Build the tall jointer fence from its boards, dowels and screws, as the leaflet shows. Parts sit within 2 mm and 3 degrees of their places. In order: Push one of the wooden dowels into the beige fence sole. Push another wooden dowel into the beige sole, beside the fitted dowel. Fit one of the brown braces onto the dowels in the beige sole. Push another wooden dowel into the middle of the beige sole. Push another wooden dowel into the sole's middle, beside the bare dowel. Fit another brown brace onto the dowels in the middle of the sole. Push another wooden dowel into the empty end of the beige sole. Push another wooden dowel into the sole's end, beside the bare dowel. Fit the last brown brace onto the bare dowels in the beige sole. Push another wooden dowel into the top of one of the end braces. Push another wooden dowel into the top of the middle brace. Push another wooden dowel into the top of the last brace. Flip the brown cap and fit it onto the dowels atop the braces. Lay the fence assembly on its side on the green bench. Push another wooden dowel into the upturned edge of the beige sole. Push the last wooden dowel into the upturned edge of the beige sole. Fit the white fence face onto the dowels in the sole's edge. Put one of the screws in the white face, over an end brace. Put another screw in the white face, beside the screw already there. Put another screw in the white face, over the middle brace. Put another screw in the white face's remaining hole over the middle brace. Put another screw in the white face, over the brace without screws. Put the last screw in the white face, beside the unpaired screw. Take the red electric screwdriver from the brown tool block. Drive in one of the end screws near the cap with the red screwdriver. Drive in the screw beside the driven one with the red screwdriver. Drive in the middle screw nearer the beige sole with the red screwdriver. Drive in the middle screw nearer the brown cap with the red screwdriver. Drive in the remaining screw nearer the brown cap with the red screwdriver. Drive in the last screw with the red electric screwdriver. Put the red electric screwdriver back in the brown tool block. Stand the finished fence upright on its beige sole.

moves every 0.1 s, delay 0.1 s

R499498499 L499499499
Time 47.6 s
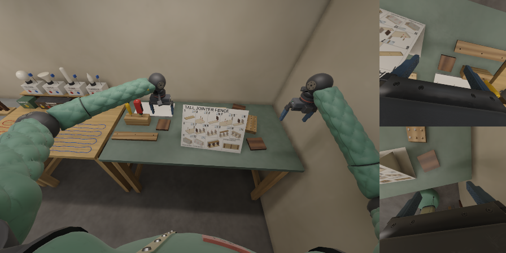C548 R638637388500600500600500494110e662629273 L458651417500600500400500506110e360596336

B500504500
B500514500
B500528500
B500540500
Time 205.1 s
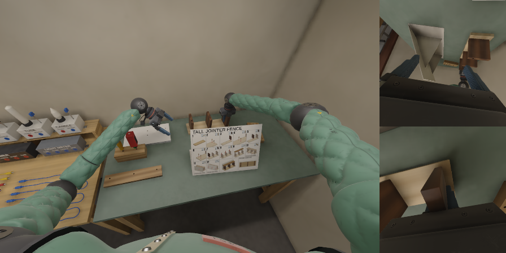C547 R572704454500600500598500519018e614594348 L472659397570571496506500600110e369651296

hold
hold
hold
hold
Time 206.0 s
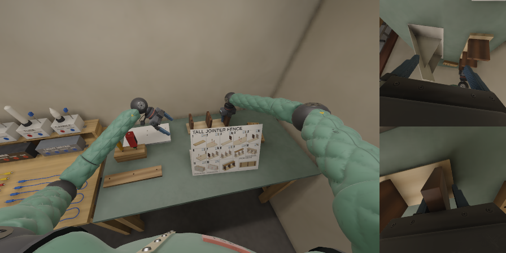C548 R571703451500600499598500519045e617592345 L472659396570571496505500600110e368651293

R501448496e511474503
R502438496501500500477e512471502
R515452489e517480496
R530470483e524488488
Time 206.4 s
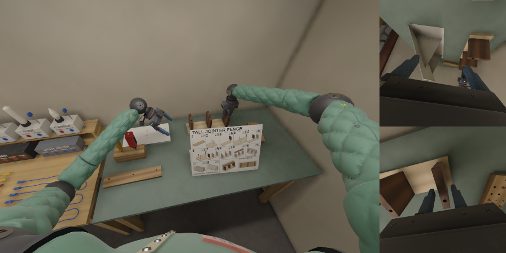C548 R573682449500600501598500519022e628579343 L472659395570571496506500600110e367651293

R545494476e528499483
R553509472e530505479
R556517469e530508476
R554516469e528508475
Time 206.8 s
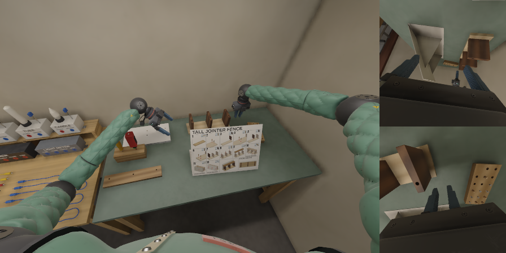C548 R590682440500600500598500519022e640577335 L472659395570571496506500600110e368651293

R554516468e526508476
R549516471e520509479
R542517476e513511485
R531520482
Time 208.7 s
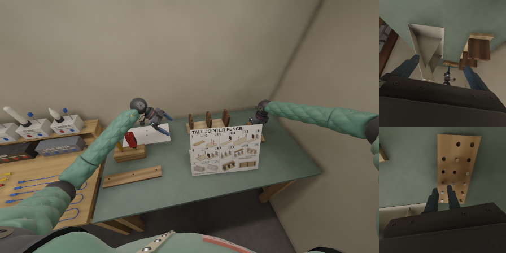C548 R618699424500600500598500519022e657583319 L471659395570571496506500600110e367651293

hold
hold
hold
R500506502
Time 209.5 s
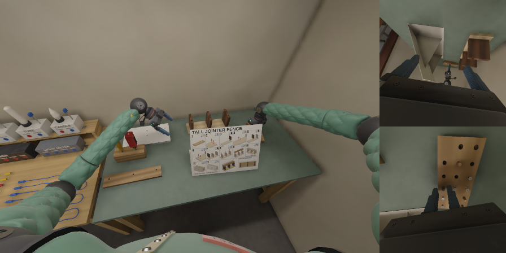C548 R618705426500600500598501519022e654587320 L471659395570571496506500600110e367651293

hold
hold
R499498499500500500478
hold
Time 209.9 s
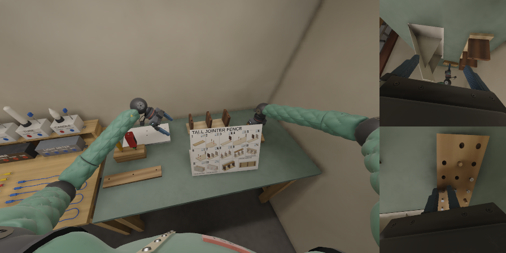C548 R618706426499600500598501519022e654587321 L471659395570571496506500600110e367651293

hold
hold
hold
hold
R499490499e494499506
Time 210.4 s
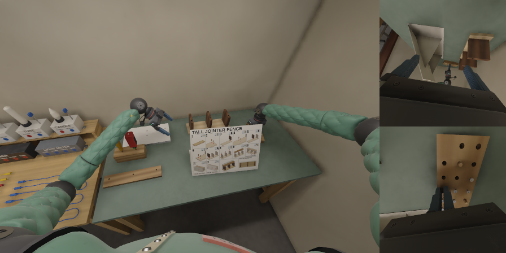C548 R618706426499600500598501519006e653587321 L471659395570571496506500600110e367651293

R499482499e497492505
R499476499
R498477498
R490479500
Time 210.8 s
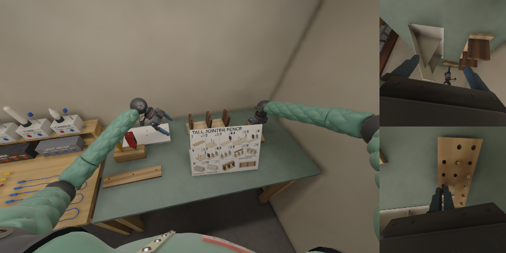C548 R618699426500600500598500519006e655583320 L471659395570571496506500600110e367651293

R480482501
R464485501
R451484502e479499521
R440483503e473498527
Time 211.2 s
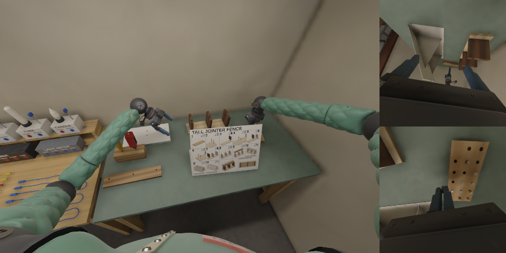C548 R607693427499600500598501519006e655581321 L471659395570571496506500600110e367651293

R433481503e470499528
R431483502e467502528
R431482503e465501528
R431481503e462501529
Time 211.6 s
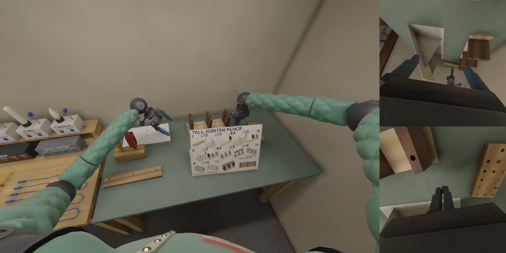C548 R576685428500600500598500519006e643578333 L472659395570571496506500600110e367651293

R433482502e460501529
R432482502
R433482503
R433483503e452503527
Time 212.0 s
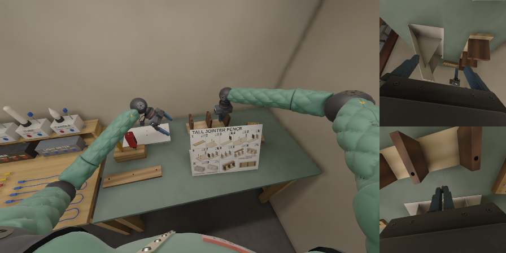C548 R551679429500600500598500519006e633577340 L472659395570571496506500600110e368651293

R432482503e449500527
R433482502e448501525
R432482502e446502523
R440484502
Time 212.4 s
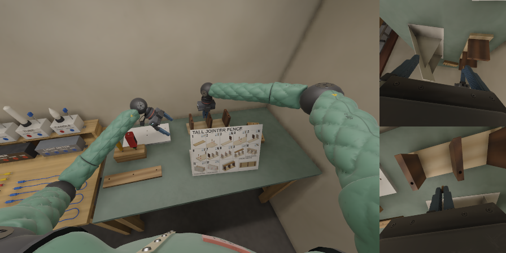C548 R523672431500600500598500519006e616575350 L472659395570571496506500600110e368651293

R450488502
R467501501
R483510500
R495510499
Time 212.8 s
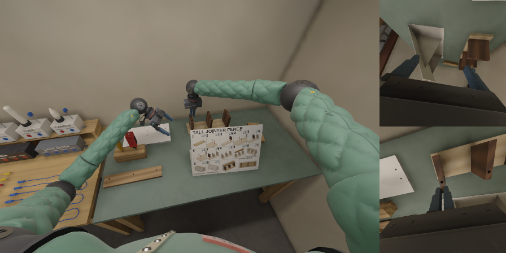C548 R505671432500600499598500519006e601576356 L472659395570571496506500600110e369651293

hold
hold
R501498498500500499500
hold
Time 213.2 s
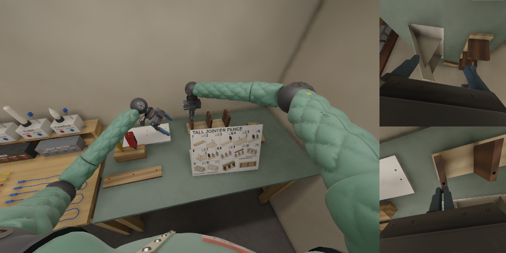C548 R504673432500600500598500519006e598578356 L472659395570571496506500600110e368651293

hold
hold
hold
R503499499
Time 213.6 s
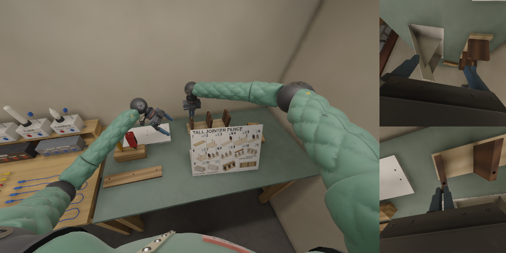C548 R504672432501600500598499519006e598578356 L472659395570571496506500600110e368651293

R503499499
hold
R502498498
hold
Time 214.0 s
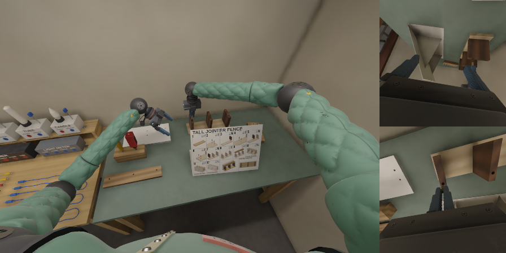C548 R504673432501600500598500519006e598578356 L472659395570571496506500600110e368651293

R501498499
hold
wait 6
R500498498
hold
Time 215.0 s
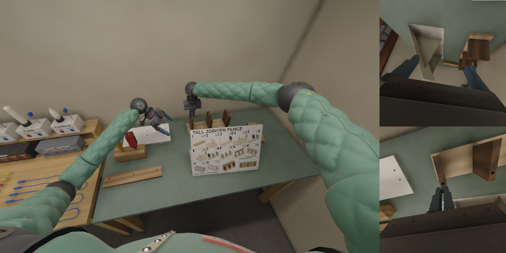C548 R504673432501600500598500519006e598578356 L472659395570571496506500600110e368651293

hold
hold
R501504499
R502509499501500501500e491508501
R501511499
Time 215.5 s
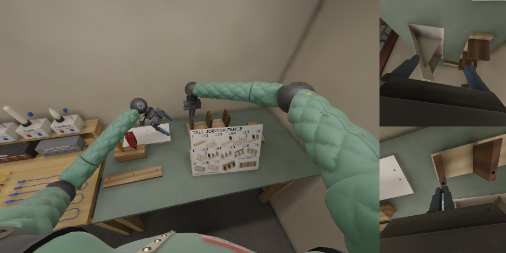C548 R504673432501600500598500519006e598578356 L472659395570571496506500600110e368651293

R501508499
R501508498
R502506499
R501503499
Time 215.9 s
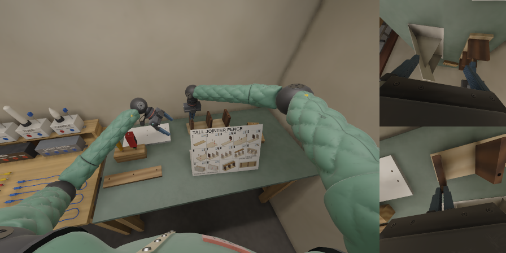C548 R504678432500600500598500519006e598580356 L472659395570571496506500600110e368651293

hold
hold
R501504499
R501506499500500500510
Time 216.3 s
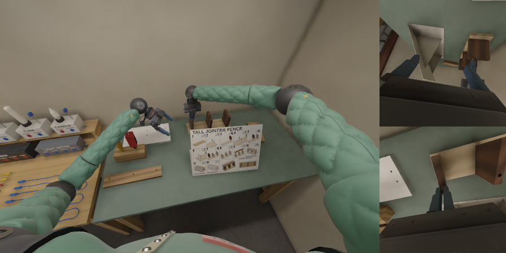C548 R504678433500600500598500519006e597581356 L472659395570571496506500600110e368651293

R501505499500500500507
hold
R500504499
R500498499
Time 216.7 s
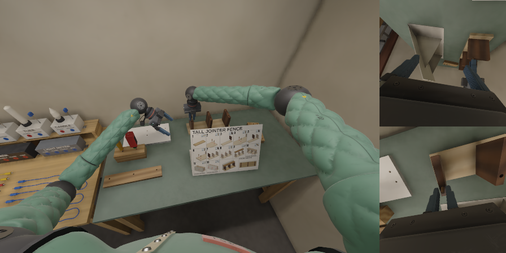C548 R504680433500600500598500519013e597582356 L472659395570571496506500600110e368651293

R501492497
R502486497
R502485498
R501486499
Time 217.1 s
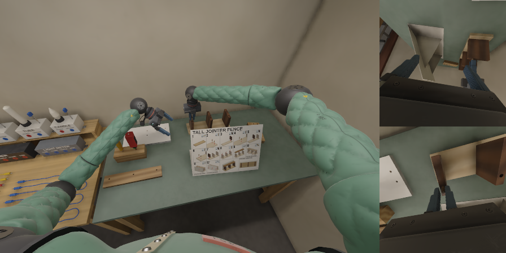C548 R504678432500600500598500519013e598581355 L472659395570571496506500600110e368651292

hold
R500496499
hold
R501498499500500500487
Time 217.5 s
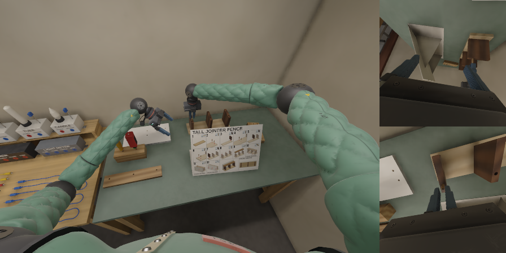C548 R504675432500600500598500519013e598579356 L472659395570571496506500600110e368651293

hold
hold
hold
R501499498
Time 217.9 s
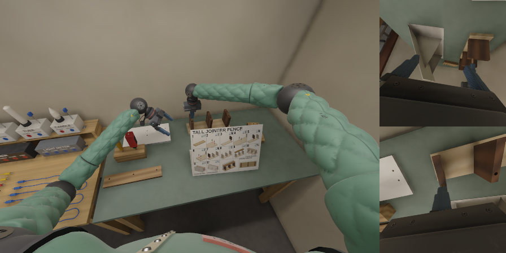C548 R504675432500600500598500519000e598579356 L472659395570571496506500600110e368651293

R501505499
R501511499
R500513499e486512501
R501517499e487512500
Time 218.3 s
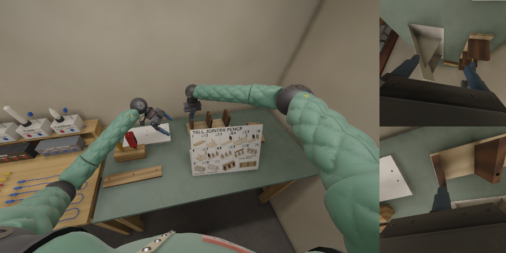C548 R504677432500600500598500519000e598580356 L472659395570571496506500600110e368651293

R501522499e486515500
R501524499
R501522499
hold
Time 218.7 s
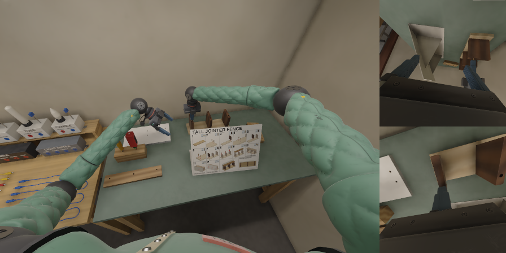C547 R504680434500600500598500519000e596582358 L472659397570571496506500600110e368651295

hold
hold
R501508498
R503498499500500501510
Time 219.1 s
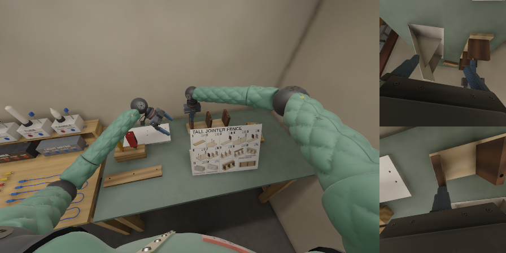C547 R504680434500600500598500519000e595582358 L472659397570571496506500600110e369651296

R513487499501500501507
R527479500501500500511e520489496
R546480499e530489492
R559489499500500501514e533496489
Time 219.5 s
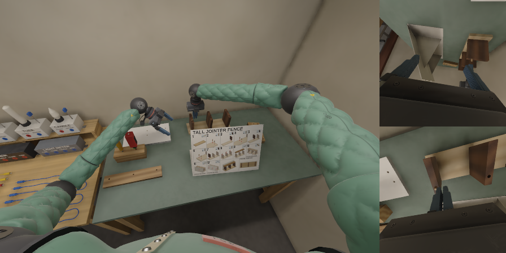C548 R511675432500600500598500519010e602579354 L472659395570571496505500600110e369651292

R569497501e537499485
R567499503500500500504
R566502504
R565503504e527503485
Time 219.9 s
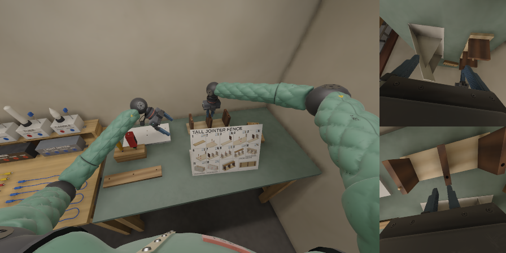C548 R538674435500600500598500519022e620576349 L472659395570571496506500600110e368651293

R565504503e526503484
R566504503e524505484
R567508501e521507485
R565509502e516507488
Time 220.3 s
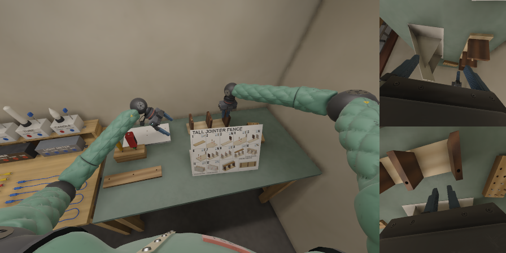C548 R566677436500600500598500519022e634576339 L472659395570571496506500600110e368651292

R566511503e514509488
R564513503e511511489
R566515503e508512491
R562515503e504514493
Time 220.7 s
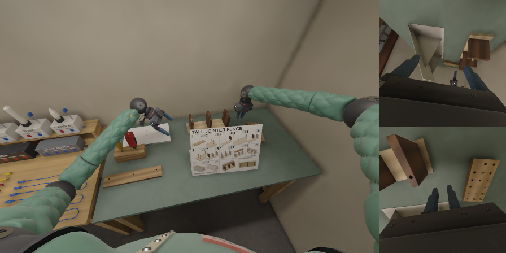C548 R593682438499600500598501519022e644577332 L471659395570571496506500600110e367651293

R564516503e502514494
R559516502e499515496
R550517501e494517501
R538520501e488519505
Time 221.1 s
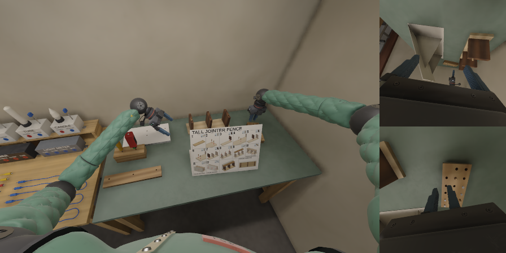C548 R619690439499600500598501519022e649580327 L471659395570571496506500600110e367651293

R522520501
R508518500
R501511498
hold
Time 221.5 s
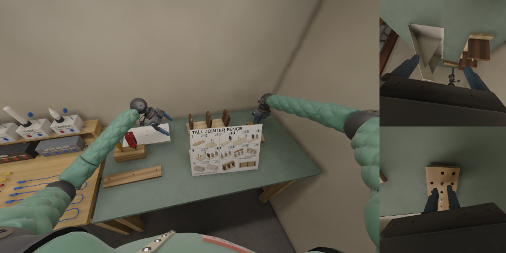C548 R627698440499600500598501519022e647586327 L471659395570571496506500600110e367651293

hold
hold
R499498499
hold
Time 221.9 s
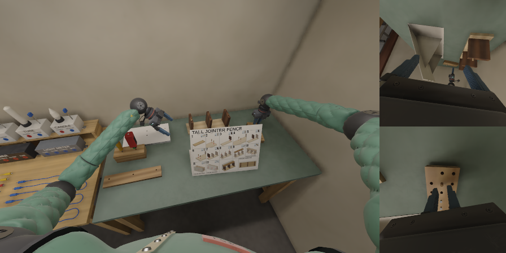C548 R627699440500600500598500519022e647586327 L471659395570571496506500600110e367651293

R498498500
R497498500
hold
hold
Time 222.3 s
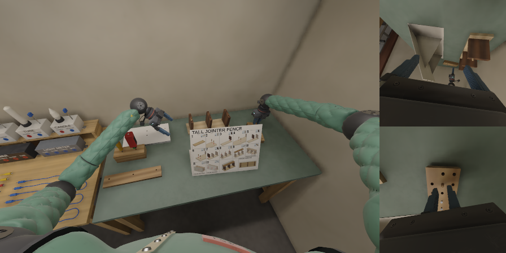C548 R627699440500600500598500519022e647586327 L471659395570571496506500600110e367651293

hold
R499506499
R498513499
R498517498
R499513499
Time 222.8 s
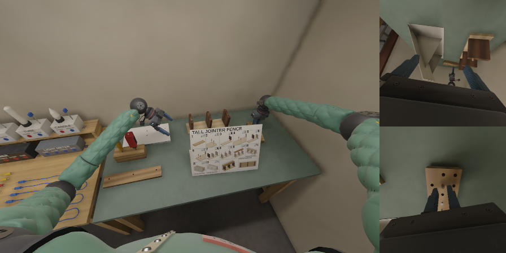C548 R626702440500600500598500519022e645589328 L471659395570571496506500600110e367651293

R500507499
hold
hold
R499497498500500500478
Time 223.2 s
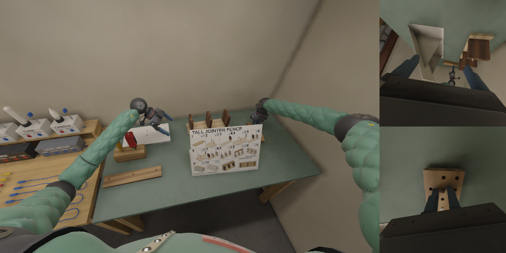C548 R626706440500600500598500519022e644591328 L471659395570571496506500600110e367651293

hold
R499498499
hold
hold
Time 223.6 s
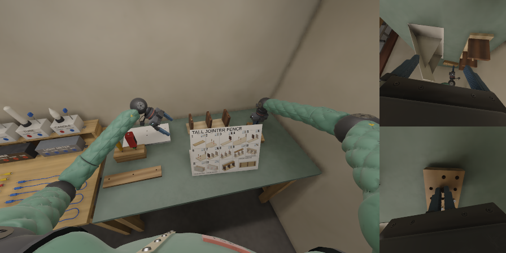C548 R626706440500600500598500519006e644591328 L471659395570571496506500600110e367651293

hold
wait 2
R499490499
R499482499
R500477499e497492505
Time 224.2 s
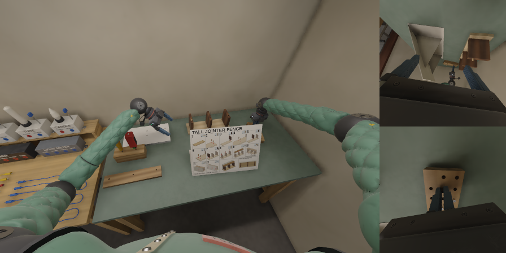C548 R626705440500600500598500519006e644591328 L471659395570571496506500600110e367651293

R499478498
R493477499
R485480498
R472480499
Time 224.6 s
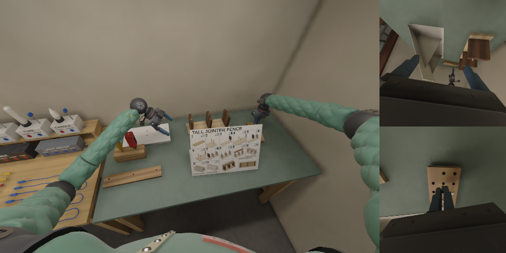C548 R625696440500600500598500519006e648585327 L471659395570571496506500600110e367651293

R459480499e486494514
R447478499e483493516
R440474499e481493517
R437473498e478494519
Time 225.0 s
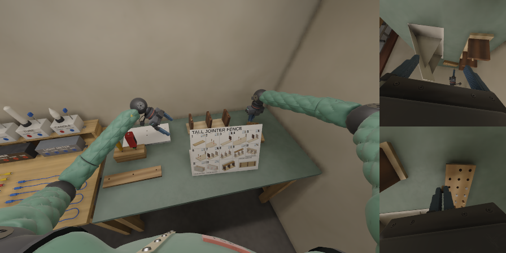C548 R610688440500600500598500519006e646580329 L471659395570571496506500600110e367651293

R437473498e475495521
R437473498e473494522
R437474497e472495521
R437473498e468495524
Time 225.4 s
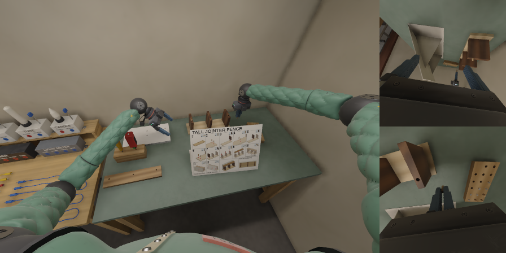C548 R580677440500600500598500519006e639574337 L472659395570571496506500600110e367651293

R436475498e466497523
R435476498e463498524
R438480498e461500523
R447492498e461505521
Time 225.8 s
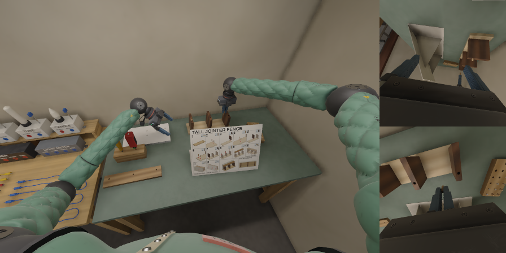C548 R557668439500600500598500519006e631571343 L472659395570571496506500600110e367651293

R455503498
R473514498
R488517499
R499512499
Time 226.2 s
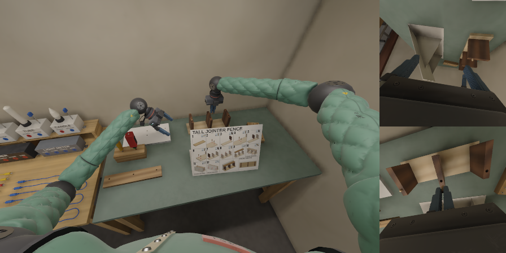C548 R539669439500600500598500519006e620573349 L472659395570571496506500600110e368651293

hold
hold
R500498498
hold
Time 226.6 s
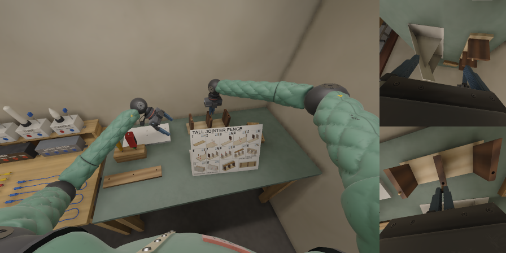C548 R538672439500600500598500519006e619575348 L472659395570571496506500600110e368651293

hold
R502499499
R503499499
hold
